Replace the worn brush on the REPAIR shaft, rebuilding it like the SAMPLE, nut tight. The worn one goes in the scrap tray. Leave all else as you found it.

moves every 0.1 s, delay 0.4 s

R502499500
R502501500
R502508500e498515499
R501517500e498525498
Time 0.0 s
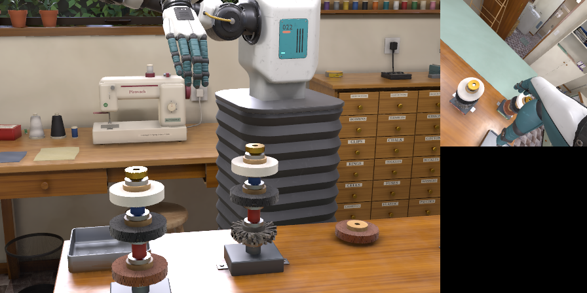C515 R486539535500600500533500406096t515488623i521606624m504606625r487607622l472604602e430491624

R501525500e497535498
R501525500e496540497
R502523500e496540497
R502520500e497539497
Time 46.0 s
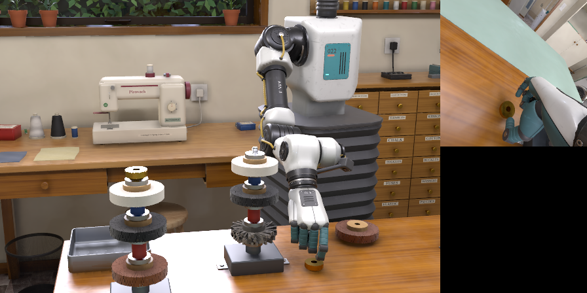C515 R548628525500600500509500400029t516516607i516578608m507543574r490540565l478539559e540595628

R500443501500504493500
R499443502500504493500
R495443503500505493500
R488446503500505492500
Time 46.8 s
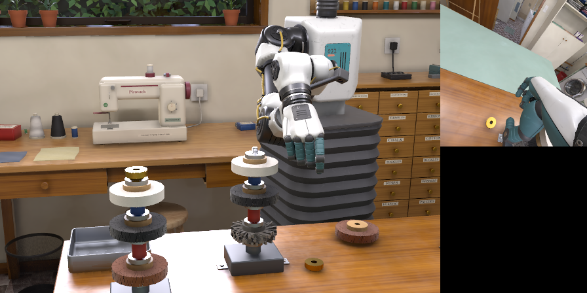C515 R547581525518598498498498400029t516516607i516578608m507543574r490540566l479539560e536581616

R455508508499505492500
R466519507500504494500
R483523505500502497500
R496521502
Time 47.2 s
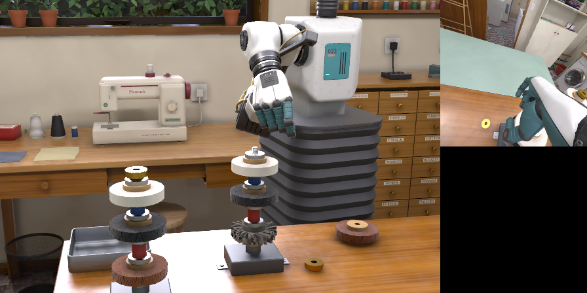C515 R532567527532595496489499401029t516516607i516578608m507543574r490540566l479539560e519574615

R502516501
R502510501
hold
R500500502
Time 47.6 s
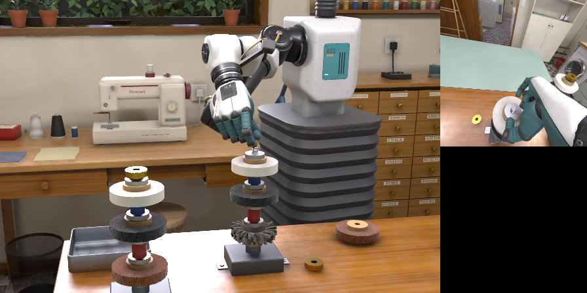C515 R517574530540591493483500401029t516516607i516578608m507543574r490540566l479539560e501576624

hold
Rt502511499i501490499
Rt500503500i500498499l500500499
Ri500496500l501500500
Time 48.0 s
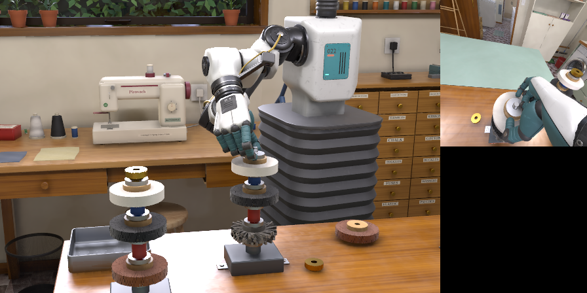C515 R518579529540591493483500401029t516516607i516578608m507543574r490540566l479539560e500578626

Rt500502499i500497499r500500499l500500499
Rt501507497i501492497m500500497r500500497l500501498
Rt501512496i502488495l501500497
Rm500500497r500500497l501501497
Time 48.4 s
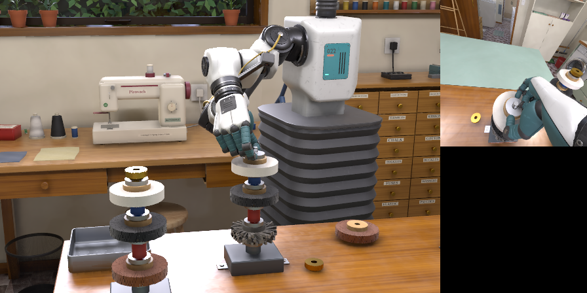C515 R517579530540591493483500401022t517520607i517573608m507543574r490540566l479539560e500578626

Rt501512497i502488496m500500497r500500497
Rm500500497r500500497l500500498
Rm500500497r500500497l500500498
Rm500500497r500500497l500500498
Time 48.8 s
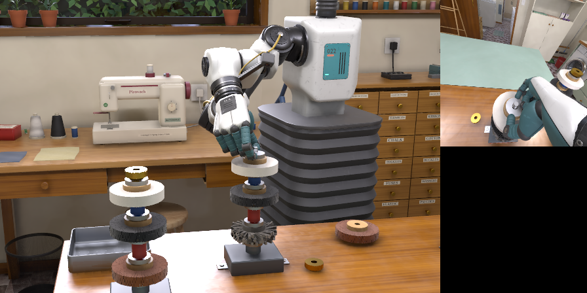C515 R517579529540591493483500401020t517521606i517571607m507543571r490540564l479539557e500578626

hold
Rt500512496m500500497r500501498l500501498
hold
hold
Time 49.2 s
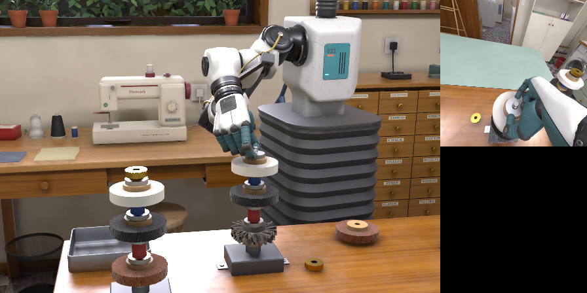C515 R517579529540591493483500401020t517522607i517571607m507543568r490540560l479540555e500578626

R501498501m500501499r499501499l500501499
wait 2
Rm500501499r500501499
hold
R500497501
R500492501
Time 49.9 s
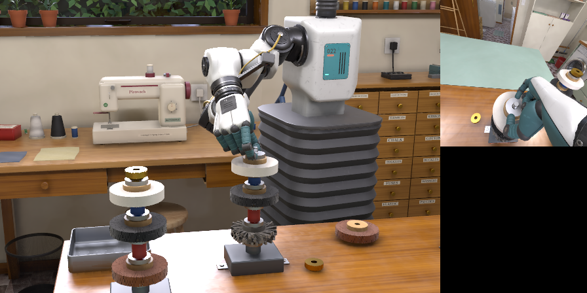C515 R517579529540591493483500401020t517522607i517571607m507545563r490542556l478542551e500578626

R501486501
R501480502
R503476502
R510472501
R521473499
R536482498
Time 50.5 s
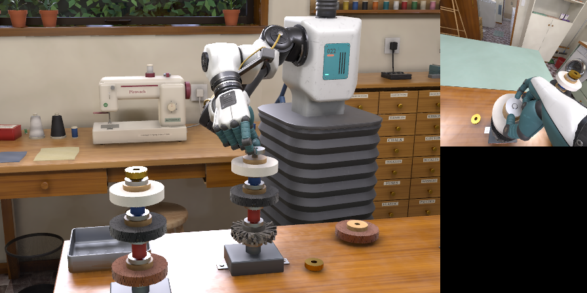C515 R517576529540591493483500401021t517522607i517571607m507545563r490542556l478542551e500577625

R548492497
R553497497
R552498497
R551504497
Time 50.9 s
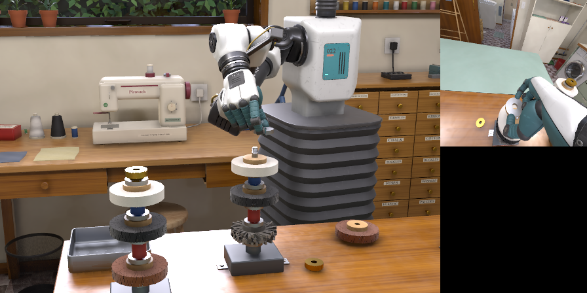C515 R523566529540591493483500401021t517522607i517571607m507545563r490542556l478542551e506573620

R548512497
R542524498
R535534499
R526542499
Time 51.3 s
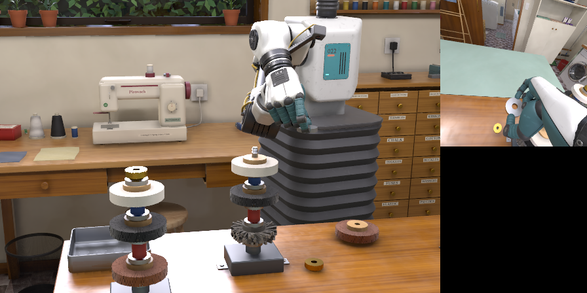C515 R545565527540591493483500401021t517522607i517571607m507545563r490542556l478542551e526576614

R518546499
R514548500
R512548501
R513549501
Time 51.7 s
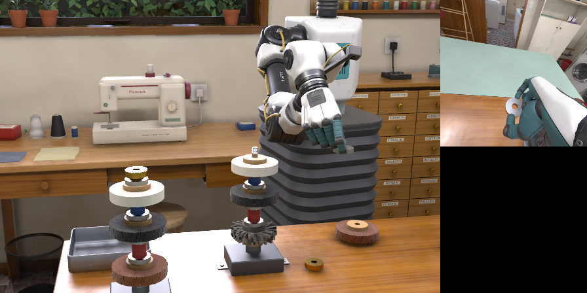C515 R562577526540591493483500401021t517522607i517571607m507545563r490542556l478542551e542581616

R513548500
R513549500
R512549500
R510547501
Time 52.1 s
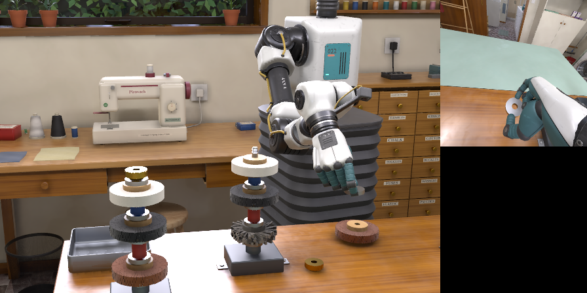C515 R568599525540591493483500401021t517522607i517571607m507545563r490542556l478542551e545590623

R507543501
R504536501
R502528501
R501519502
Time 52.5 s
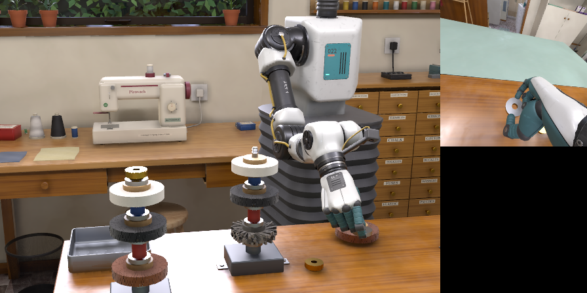C515 R573621524540591493483500401021t517522607i517571607m507545563r490542556l478542551e549596629

R500512502
R500504501
hold
hold
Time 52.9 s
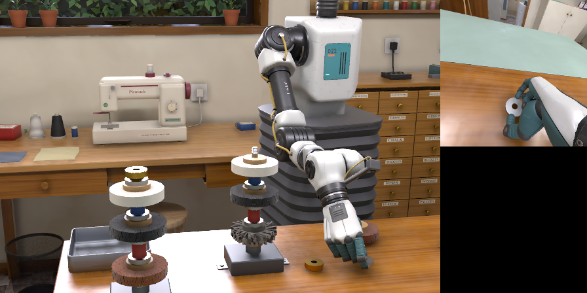C515 R574636524540591493483500401021t517522607i517571607m507545563r490542556l478542551e550598632

hold
Rt500509497i502490497
Rt500503499i501497499
Rt500499500i500501500
Rt500497500i499503500
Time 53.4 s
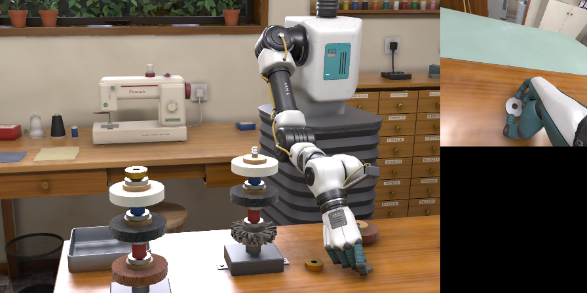C515 R574638524540591493483500401021t517522607i517571607m507545563r490542556l478542551e550598632

Rt499495501i499505500
Rt499494500i499506500m500499505r500500503l500499501
Rt499497500i499504500m500499506r500499504l501498505
Rm500500506r500498507l500499504
